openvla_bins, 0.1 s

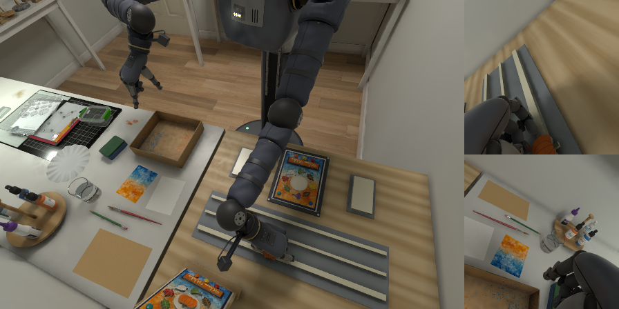R -286 -197 727, 11 55 83, -60 70 -38, 65, tips 15 -8 124, 15 99 126, 6 44 74, -10 40 66, -21 39 59. L 115 288 634, 13 55 82, -92 -24 31, 30, tips 16 -16 107, 16 -78 108, 7 -43 75, -10 -40 66, -21 -39 59. Base. Camera 705, -11 -55 -83

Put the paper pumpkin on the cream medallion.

128 128 128 128 128 128 172 128 128 128 128 128 128 128 128 128 128 128 128 128 128 128 128 128 128 128 128 128 79 128 128 128 128 128 128 128 128 128 128 128 128 128 128 128 128 128 128
